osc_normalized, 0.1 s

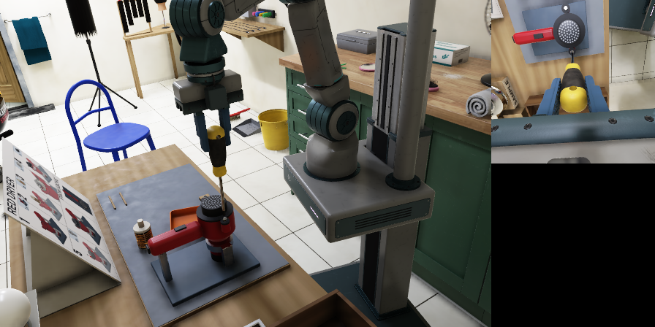R 427 281 336, 0 -1 -100, -98 -20 0, 32. Base. Camera 514 949 647, -18 -86 -48, -96 25 -9

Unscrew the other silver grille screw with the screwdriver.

[0.004, 0.002, -0.001, 0.001, 0.002, -0.352, 0.59, 0.000, 0.000, 0.000]
